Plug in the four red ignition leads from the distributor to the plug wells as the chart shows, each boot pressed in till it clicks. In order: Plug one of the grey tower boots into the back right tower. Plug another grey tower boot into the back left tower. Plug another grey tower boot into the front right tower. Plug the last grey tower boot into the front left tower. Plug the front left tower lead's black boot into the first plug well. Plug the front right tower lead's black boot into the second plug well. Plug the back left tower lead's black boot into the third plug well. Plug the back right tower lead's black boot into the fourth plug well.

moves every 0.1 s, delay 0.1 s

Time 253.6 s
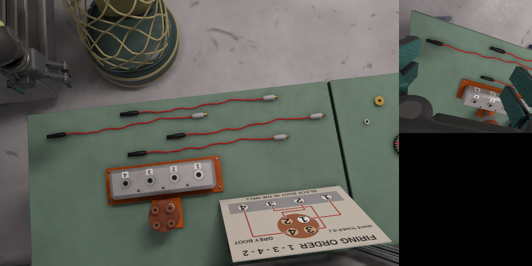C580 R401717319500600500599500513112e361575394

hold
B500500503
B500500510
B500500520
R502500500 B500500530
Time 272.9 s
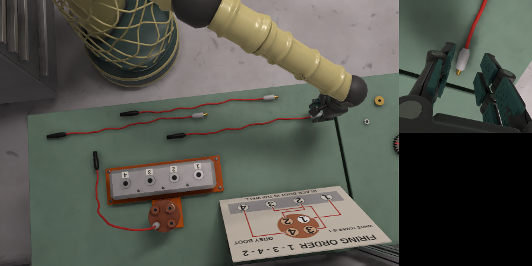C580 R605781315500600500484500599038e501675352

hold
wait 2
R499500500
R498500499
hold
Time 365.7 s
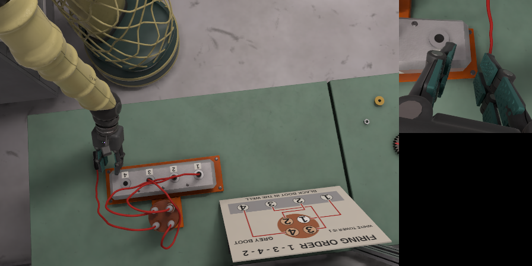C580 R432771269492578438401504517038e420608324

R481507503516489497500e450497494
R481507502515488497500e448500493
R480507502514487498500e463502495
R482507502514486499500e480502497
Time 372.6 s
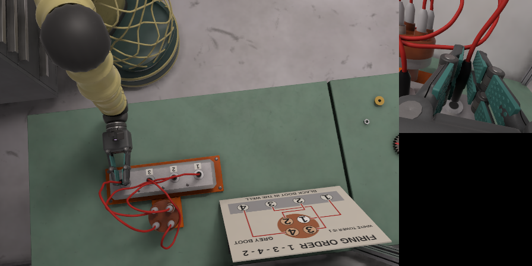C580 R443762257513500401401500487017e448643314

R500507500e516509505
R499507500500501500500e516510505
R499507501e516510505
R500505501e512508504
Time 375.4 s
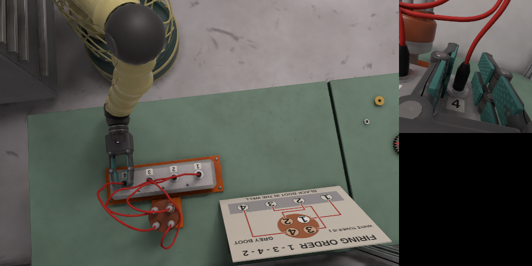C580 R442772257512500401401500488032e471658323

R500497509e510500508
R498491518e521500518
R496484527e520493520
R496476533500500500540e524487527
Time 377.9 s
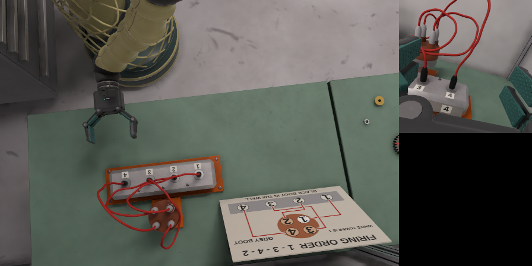C580 R439749285513500401401500487112e486641346

done
